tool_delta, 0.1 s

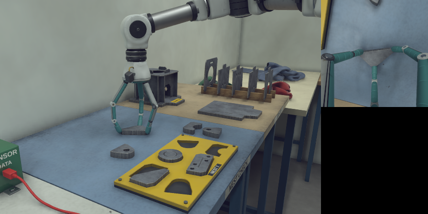R -70 307 824, 0 100 0, -78 0 63, 66, tips 0 -39 200, 48 28 200, -20 12 201. Base. Camera 1185, 0 28 96, 100 0 0

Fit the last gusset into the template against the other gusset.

R500501485500500500486t500514498i485492500m514489495 B500500500
